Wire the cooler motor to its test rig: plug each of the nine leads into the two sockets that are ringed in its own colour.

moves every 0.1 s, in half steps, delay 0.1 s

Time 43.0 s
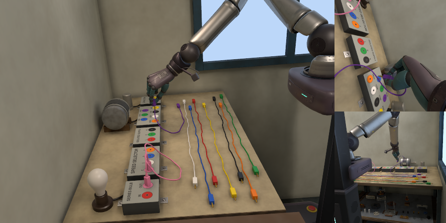C524 R474613535464589529420487441002t515534625i516557626m507545563r490543556l478542551e578512555

R456522621539484516500t502518494i504481493
R459530605537484516500t502519493i503480492
R462538586535484515500t503522492i500477490
R473540559531486513500t504524491i501474488
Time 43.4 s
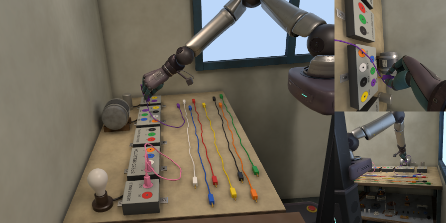C524 R466617554454578543427494432001t514534625i517557627m507545563r490543556l478542551e579521562

R482538532525490511500t506528489i505472487
R493526515t505521493i503478491
R498516506507498504500t505516495i502483494
R500506500504498501500t504516495
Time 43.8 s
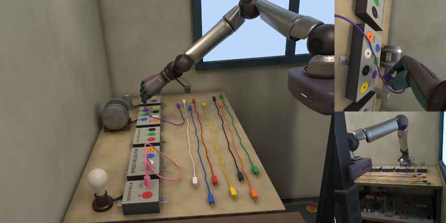C524 R463622561447569550431499428002t515534625i516557626m507545563r490543556l478542551e579533568

hold
Rt501517495
hold
hold
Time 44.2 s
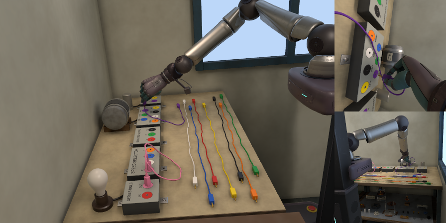C524 R462623561447568550432500427002t516534625i516557627m507545563r490543556l478542551e579534568

hold
hold
R501496496
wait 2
R503498497
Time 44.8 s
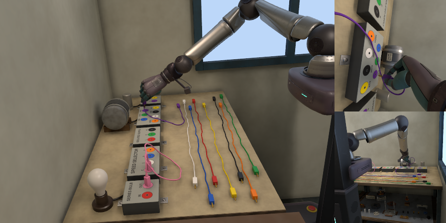C524 R462623560447568550432500427002t516534625i516557627m507545563r490543556l478542551e579534568

hold
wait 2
R504506498499500502500
R504514498497500503500
R504518498
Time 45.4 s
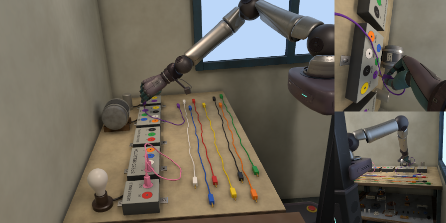C524 R462623560447568550432500427002t516534625i516557627m507545563r490543556l478542551e579534568

R501516498
R501514498
R501510498
hold
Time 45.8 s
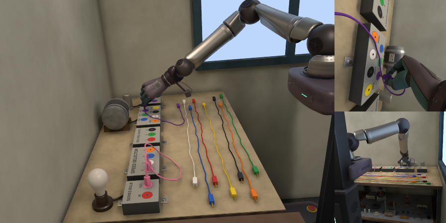C524 R463626560446568549432498427002t516534625i516557627m507545563r490543556l478542551e579538570

R503502500
hold
hold
R501506498t501518493i503481492
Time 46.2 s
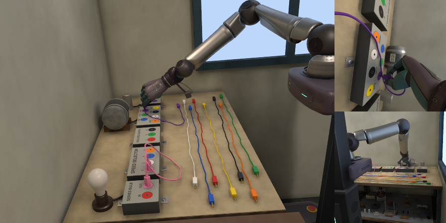C524 R463627560446568549432498427002t516534625i516557627m507545563r490543556l478542551e579539570

R503512500t501519493i504480492
R504518501
R507522504t502522492i504477490
R509524505t504525490i500473487
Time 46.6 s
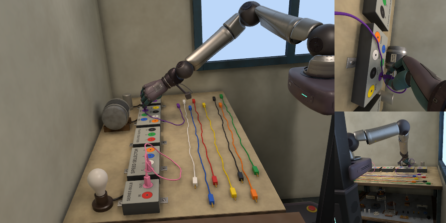C524 R463628560446568549432498427001t513535624i522557627m507545563r490543556l478542551e579541571

R510522506t508528489i501470485
R509518508t509531486i504467483
R508520509t511534484i506464481
R506520505t512536483i508464480e506524508
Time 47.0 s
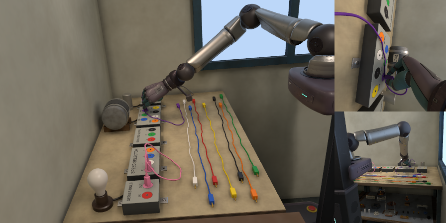C524 R463630560445568549432498427001t511535624i516557626m507545563r490543556l478542551e580544572

R507520504e505522507
R507522504e503520505
R508520507t509535483i508463479e503510503
R502510504
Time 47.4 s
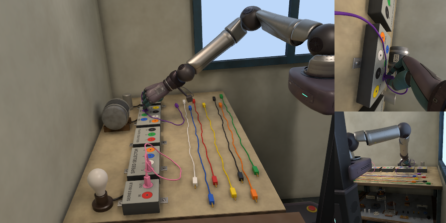C524 R464631560445567549432498427000t510536624i516558627m507545563r490543556l478542551e581546573

R496500502
R496498502
R497498503
hold
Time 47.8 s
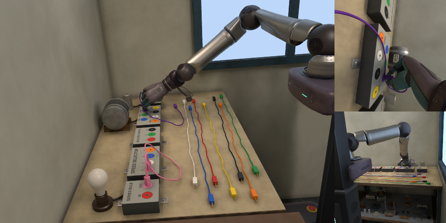C524 R463631560445568549432498427000t509536624i516557626m507545563r490543556l478542551e580545572

R500500503
hold
hold
Rt504519493i503480492
Rt499500500i500499500
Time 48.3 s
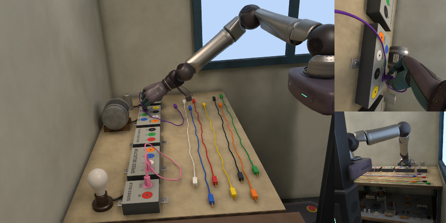C524 R463631560446568549432498427000t510536624i516557626m507545563r490543556l478542551e580544572

Rt500498500i500502500
Rt501496500i500504500
Rt503492500i500509499m500500502r500499502l500499501
Rt504493500i499508499m500497504r501497503l501498505
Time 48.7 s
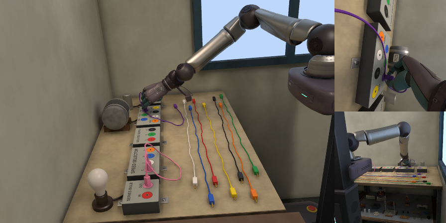C524 R463631560446568549432498427004t509533624i516560627m507545563r490543556l478542551e580544572

Rt504497500i499505499m500499507r500498506l500499504
Ri499500500m500500504r500499504l501498504
R501494498t502502500i500498500m500500503l501499504
R497486500500500497500m500500502r500500502l501499504
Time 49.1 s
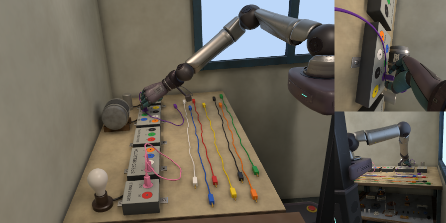C524 R463631560446568549431498427013t513527624i515567626m507543569r490540561l478540555e580544572

R494484500r500500502
R494490500498500496500t501500500m499500502r500500502
R499498502m499500502r500500502l500500501
Rm500500502r500500502
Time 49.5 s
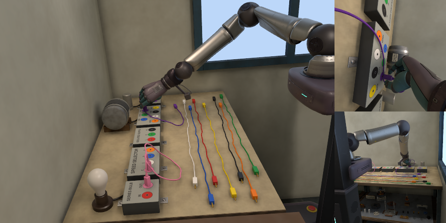C524 R462629560447569549432499427011t514529624i515566626m507543570r490540563l479539559e578541570

Rm500500502r500500502
Rm500500502
hold
Rm500501502
Rt500505500i500494500m500501501
hold
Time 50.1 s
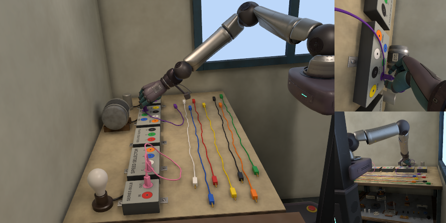C524 R462630561447570549432499427011t515529624i515566626m506543574r490540566l478539559e578541570

Ri501494500
Rt500504500i501493500
Rt500499500i501493500
Rt501512496i502487495m500500499r500500499l501500499
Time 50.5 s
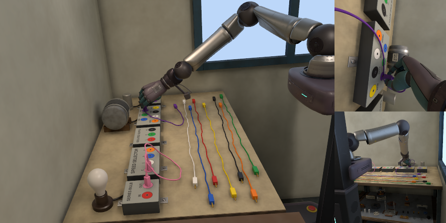C524 R462630561447570549432499427004t515533625i516559627m506544574r490540566l478539559e578541570

Rt503525490i505476488m500500497r500500497l501500497
Rt505536483i507469481
Rt504534484m500500497r500500497
R503498497t504534484i507469483m500500497r500500497l501501497
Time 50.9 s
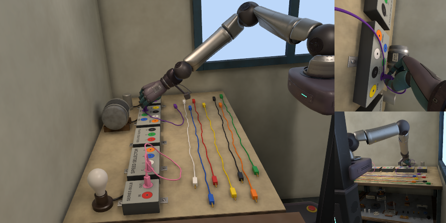C524 R462630561447570549432499427001t515534624i516557625m506544572r490540563l479539557e578541570

Rm500500497
Rm500500497r500500497
Rm500500497r500501497l500500498
hold
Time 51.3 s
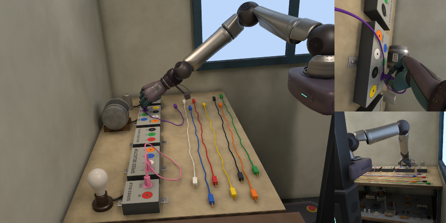C524 R462630561447570549431499427001t515535624i516557625m506544568r490540560l479540554e578541570

Rm500500497r500501498l500500498
R503496500
R503494500500496500500m500500497r500501498l500501499
R504490501500488500500
R506486502502474501500
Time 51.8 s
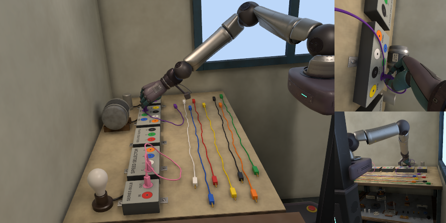C524 R462630561447570548432499426001t515535624i516557625m507544564r490541557l479540552e578541570

R506486502502464501500m500501499r499501499l500501499
R506488505500458500500
R506490505500456500500
R506492505500454500500
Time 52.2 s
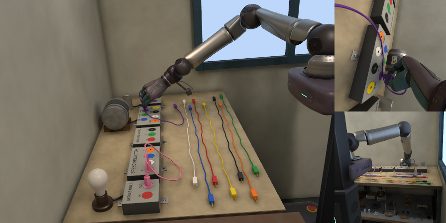C524 R462628561439569537448500415001t515535624i516557625m507545563r490542556l478541551e581544573

R506498505500454500500
R503498505500454500500
R503498505500454500500
R505498504500454500500
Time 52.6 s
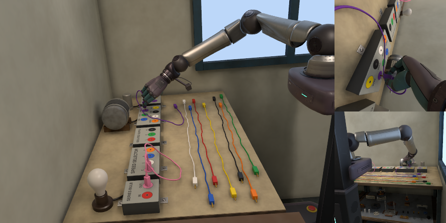C524 R462627561431569520471500404001t515535624i516557625m507545563r490542556l478541551e583549574

R505498504500464500500
R504500501500476500500
hold
hold
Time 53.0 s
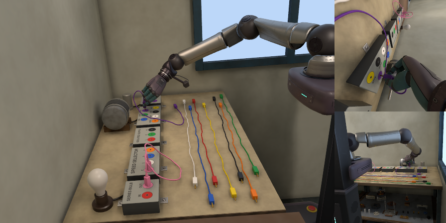C524 R462628561428569507490499400001t515535624i516557625m507545563r490542556l478541551e580554573

R501498498
hold
R501500498
R501506498
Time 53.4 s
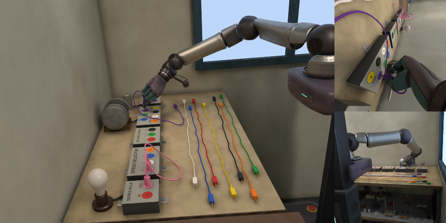C524 R462628561428569506491499400001t515535624i516557625m507545563r490542556l478541551e579555573

R501514498
R503520500
R505522504
R505522507
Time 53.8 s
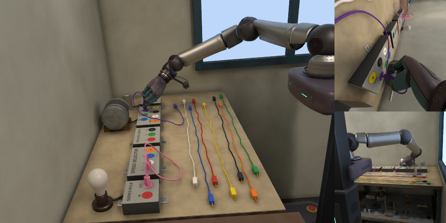C524 R463630561428569506491499400001t514535624i516557625m507545563r490542556l478541551e579556573

R506520508
R503522508
R503524508t507531485i507467482r500501500
R503524505
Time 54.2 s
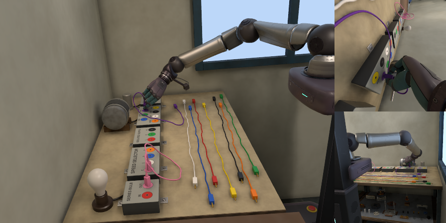C524 R463631562428569505491499400000t514536623i516559626m507545563r490542556l478541551e579558573

R506520505
hold
R506520508t506530485
R503508503
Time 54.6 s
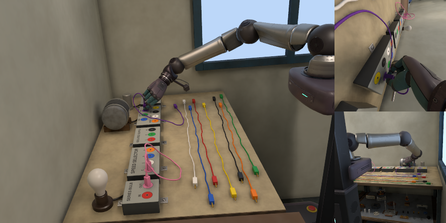C524 R463632562428569505491499400000t512537623i516559626m507545563r490543556l478541551e579559573

R500498497
R498496496
hold
hold
